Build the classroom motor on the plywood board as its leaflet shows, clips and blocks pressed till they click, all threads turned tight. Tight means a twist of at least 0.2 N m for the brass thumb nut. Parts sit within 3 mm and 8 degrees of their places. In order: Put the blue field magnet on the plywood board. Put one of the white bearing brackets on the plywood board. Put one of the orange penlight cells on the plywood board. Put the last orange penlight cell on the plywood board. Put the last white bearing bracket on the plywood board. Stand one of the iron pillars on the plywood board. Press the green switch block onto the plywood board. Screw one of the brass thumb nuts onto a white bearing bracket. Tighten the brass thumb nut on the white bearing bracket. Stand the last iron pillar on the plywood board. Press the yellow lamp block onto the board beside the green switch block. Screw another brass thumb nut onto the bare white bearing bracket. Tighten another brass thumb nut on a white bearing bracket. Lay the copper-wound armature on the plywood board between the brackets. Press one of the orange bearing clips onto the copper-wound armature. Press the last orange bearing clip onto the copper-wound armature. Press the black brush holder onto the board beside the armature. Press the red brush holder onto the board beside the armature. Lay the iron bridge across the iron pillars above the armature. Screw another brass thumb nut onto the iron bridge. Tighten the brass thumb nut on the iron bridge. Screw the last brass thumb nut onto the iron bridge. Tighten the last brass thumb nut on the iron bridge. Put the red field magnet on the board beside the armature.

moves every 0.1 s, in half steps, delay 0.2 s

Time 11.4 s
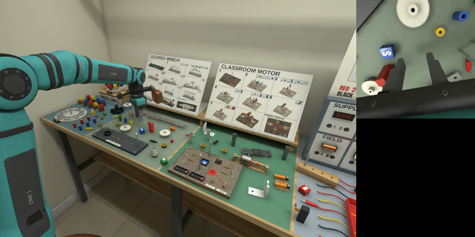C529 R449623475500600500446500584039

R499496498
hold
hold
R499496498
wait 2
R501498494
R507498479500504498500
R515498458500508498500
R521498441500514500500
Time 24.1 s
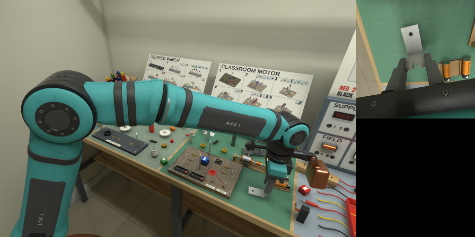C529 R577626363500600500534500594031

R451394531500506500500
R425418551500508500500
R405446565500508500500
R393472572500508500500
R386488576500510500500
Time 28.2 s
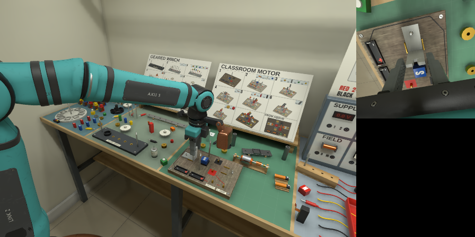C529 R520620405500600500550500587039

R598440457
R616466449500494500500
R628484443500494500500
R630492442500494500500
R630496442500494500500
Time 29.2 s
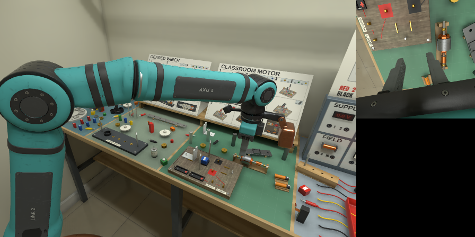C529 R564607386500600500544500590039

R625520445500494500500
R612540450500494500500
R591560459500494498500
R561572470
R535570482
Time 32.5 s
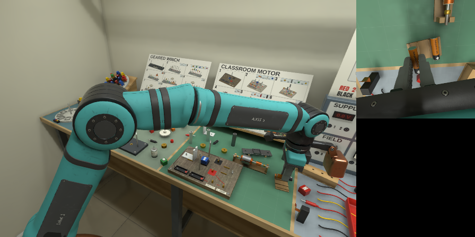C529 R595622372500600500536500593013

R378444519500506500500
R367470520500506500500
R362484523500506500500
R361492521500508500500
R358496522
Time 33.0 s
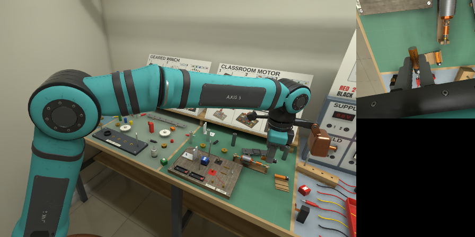C529 R579607375500600500539500592013

R359496520500508502500
R358496522
R360498523501508502500
R360498523502506500500
R361504521502508500500
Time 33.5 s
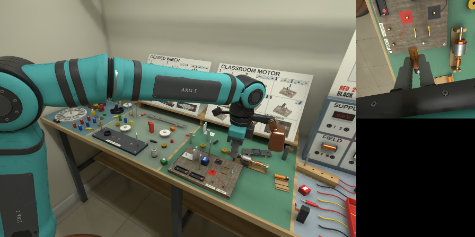C529 R548606381500600499544500590013

R361512521500506500500
R367532520500508500500
R380552519
R403570515500506500500
R429582511
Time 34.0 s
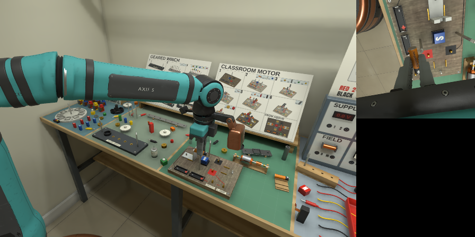C529 R522607385501600500548500588013

R457580506
R477568502
R488544499
hold
hold
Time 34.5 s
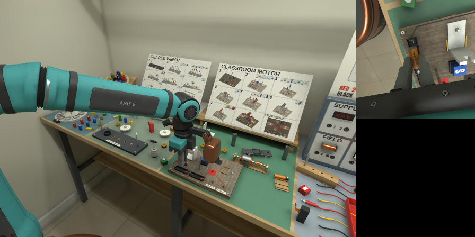C529 R506624388500600499551500586013

hold
hold
R498500500
R498504500
R498512500
R498516500
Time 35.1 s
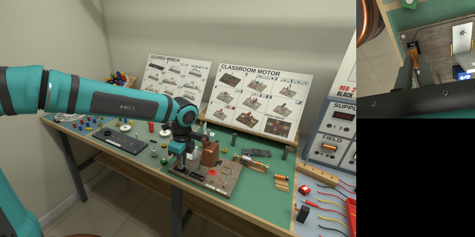C529 R505627388500600499551500586013

R498516500
R498512500
hold
R499502498
hold
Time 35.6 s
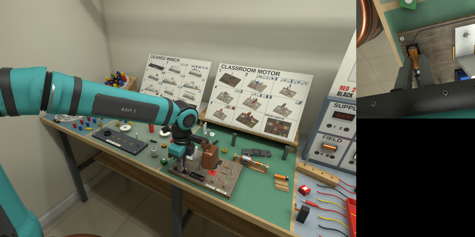C529 R505630388500600499551500586013

hold
R498500500500500500510
R498500500500500500509
hold
hold
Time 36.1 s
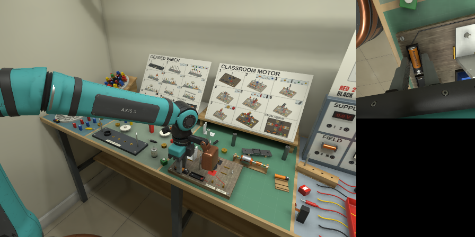C529 R505630388500600500551500586023

R499482498
R499456498
R505424497
R515396498
R538388497
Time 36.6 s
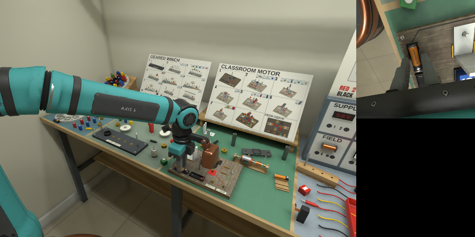C529 R505627388500600500551500586022

R565392496500498500500
R595412493500496502500
R615434492500494500500
R629458489500494500500
R635476489500494500500
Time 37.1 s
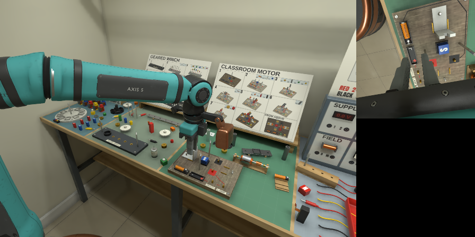C529 R517607387500600500550500587022

R639488490500494500500
R639496490500494500500
R639498490500494500500
R639498488500494498500
R639498490500494498500
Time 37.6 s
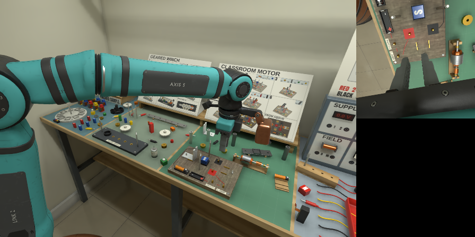C529 R545603385499600500546500589022

R639498490500494498500
R637502489500494498500
R637508489500494498500
R633522488
R626542491498494500500
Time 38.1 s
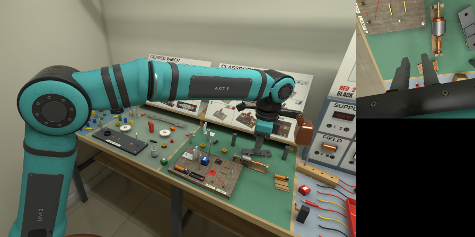C529 R574603383500600500542500591022

R608562490
R582578494500496500500
R553580495500498498500
R528576497
R511556497
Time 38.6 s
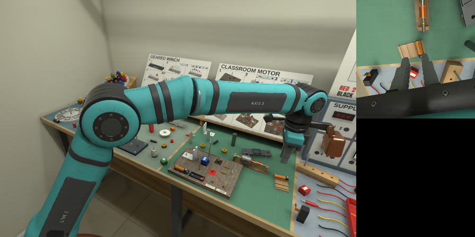C529 R597614382499600500539501592022

R502532499
hold
hold
R498498500
hold
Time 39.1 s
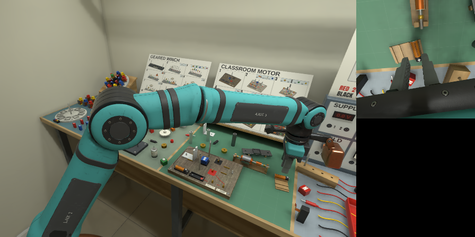C529 R600623381500600500539500592022

R498500500
R500516500500496500500
R500532500500494500500
R502544500
R500544500
R498536500
R498528500
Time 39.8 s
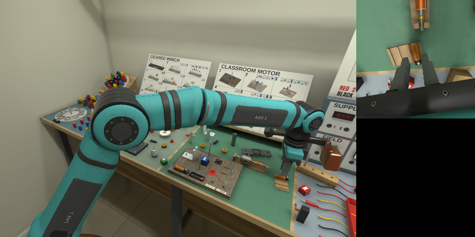C529 R600627382500600500537501593022

R498516500
hold
R499500498
R499498498
hold
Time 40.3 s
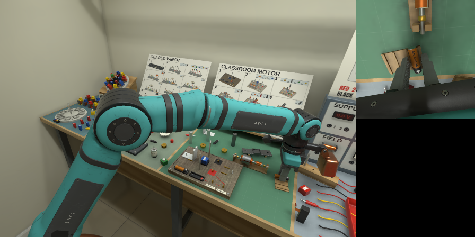C529 R600634382500600500536500593022

hold
R498496500500500500478
hold
hold
hold
R497482497
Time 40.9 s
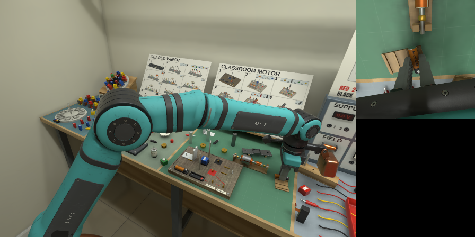C529 R600634382500600499536501593013

R497452497
R492418498
R482388499
R455386499500502500500
R419400496500504500500
R386430494500506500500
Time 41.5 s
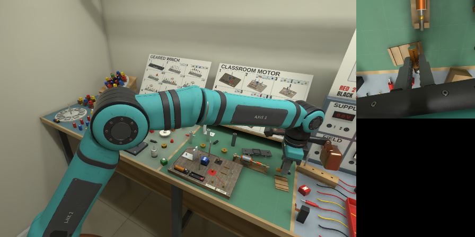C529 R600624382500600500536501593013

R363458494500508500500
R353480494500508500500
R351492495500508500500
R349496493500508500500
R349496493502508500500
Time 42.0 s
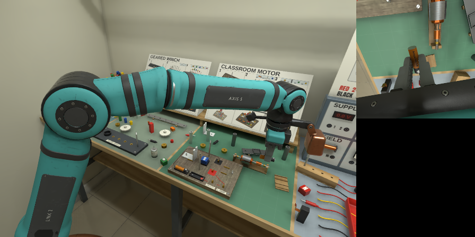C529 R578611381500600499540500592013

R349496493502510500500
R349498493500510502500
R351504493500508502500
R354516496500508502500
R367536495500508500500
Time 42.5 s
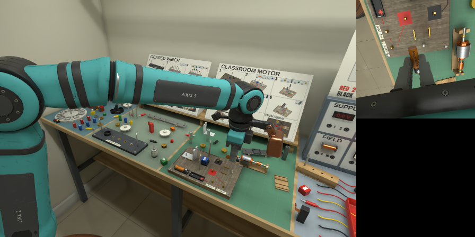C529 R547610380501600500546500589013

R390558495
R423572495500504500500
R453574497
R476558498
R488534499
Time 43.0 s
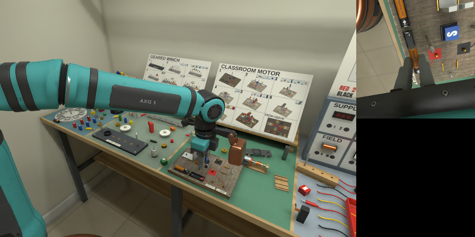C529 R522619380501600499550500586013

hold
hold
hold
hold
R498500500
R498504500
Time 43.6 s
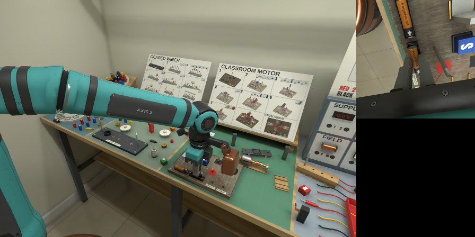C529 R520627380500600500551500586013

R499512498
R499516498
R499516498
R500512500
hold
